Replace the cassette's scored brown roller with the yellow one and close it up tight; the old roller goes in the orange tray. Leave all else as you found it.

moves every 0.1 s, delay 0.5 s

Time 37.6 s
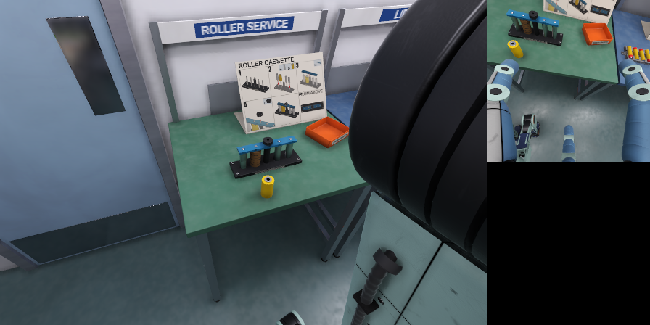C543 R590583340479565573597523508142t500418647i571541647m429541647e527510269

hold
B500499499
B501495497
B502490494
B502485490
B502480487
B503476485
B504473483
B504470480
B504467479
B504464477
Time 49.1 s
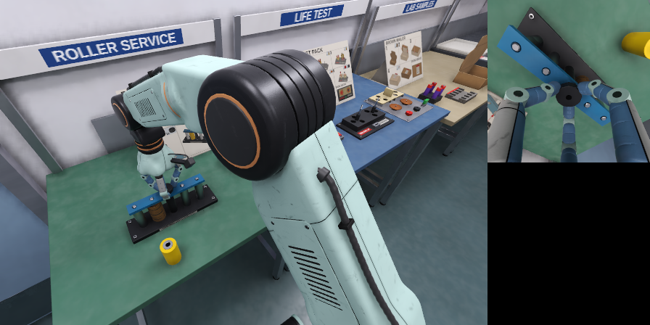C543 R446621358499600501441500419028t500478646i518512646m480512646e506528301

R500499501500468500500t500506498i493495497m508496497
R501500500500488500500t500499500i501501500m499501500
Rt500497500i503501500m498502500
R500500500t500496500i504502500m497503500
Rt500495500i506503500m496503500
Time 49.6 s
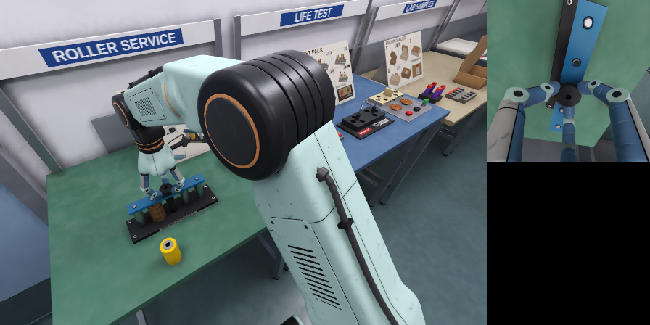C543 R446620358499600500539500408028t500478646i518511646m480511646e506529302

hold
Rm498501500
R500500500500504500500
R500500500500523500500
R500500500500544500500
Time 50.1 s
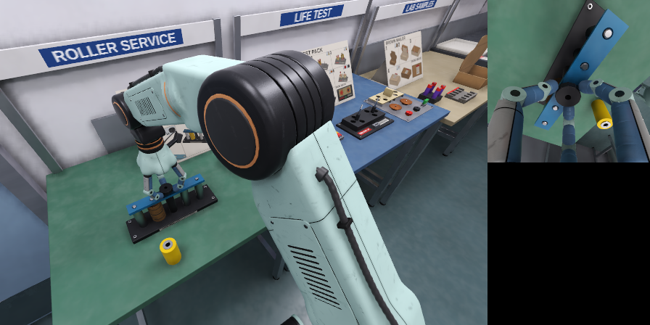C543 R446620358499600500556500417039t500473647i523514646m476514646e505529302

R500500500500553500500
R500500500500555499500
R500500500500556499500
R500500500501556500500
R500500500501555500500
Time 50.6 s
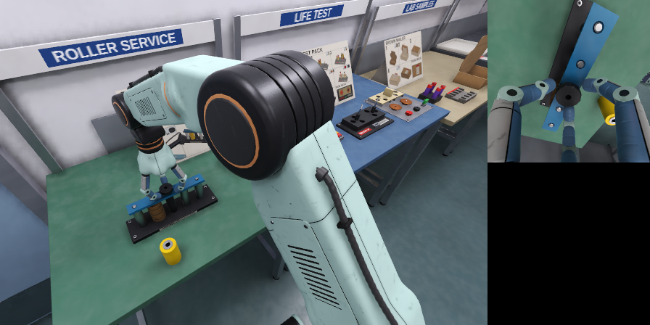C543 R446620358499600500526500403044t500470647i526515646m474515647e505529302

R500500500500555500500
R500500500500555500500
R500500500500556500500
R500500500500555500500
R500500500500555500500
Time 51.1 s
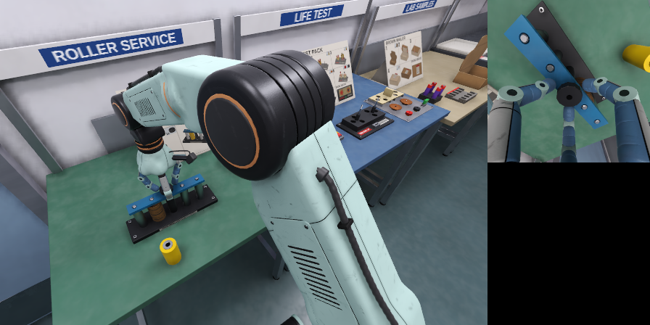C543 R446620358500600501437500422044t500470647i526515646m474515647e505529302

R500500500500556500500
R500500500500556500500
R500500500500555500500
R500500500500556500500
R500500500500555500500
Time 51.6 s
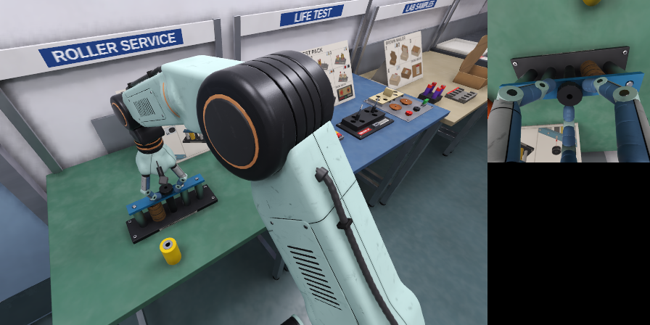C543 R446620358500600501403500525044t500470647i526515646m474515647e505529302

R500500500500556500500
R500500500500555500500
R500500500500554500500
R500500500500555500500
R500500500500556500500
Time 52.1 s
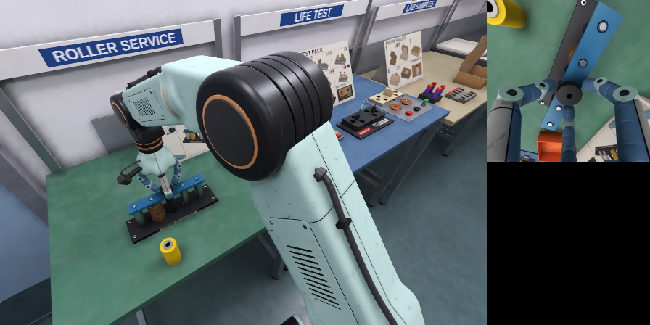C543 R446620358500600500463500593044t500470647i526515646m474515647e505529302

R500500500501556499500
R500500500501556499500
R500500500500556500500
R500500500500555500500
R500500500500555500500
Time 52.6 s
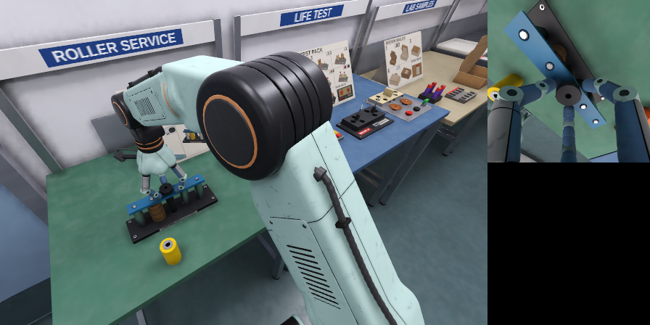C543 R446620358500600499569501573044t500470647i526515646m474515647e505529302

R500500499501552500500
R500499499501533500500
R500500500500512500500
hold
Rt500505500i497498501m504497500
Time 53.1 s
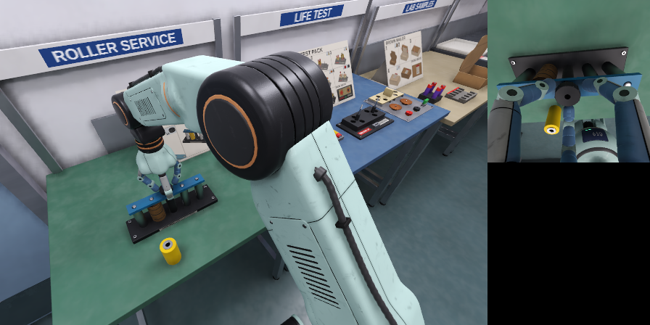C543 R446620358500600499599500488044t500470647i526515646m474515647e505529302

hold
Rt500505500i496497500m504498500
Rt500505500i495497500m504498500
Rt500500499i495497500m504498500
Rt500499500i496497500m500499500
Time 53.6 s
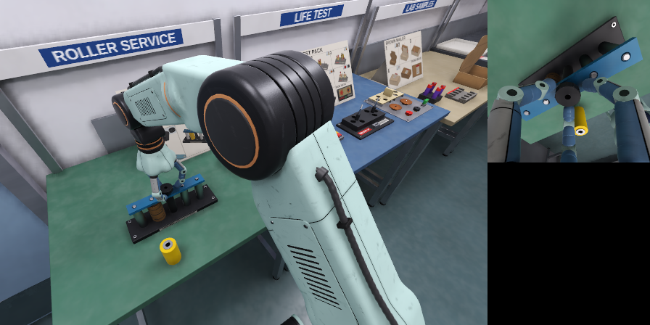C543 R446620358500600500586500450044t500471647i526515646m474515647e505529302

Rt500502499i499499499m501499499
Rt500512496i489494494m512493494
Rt500519492i480489489m521488489
Rt500519492i480489489m522488489
Rm521488489
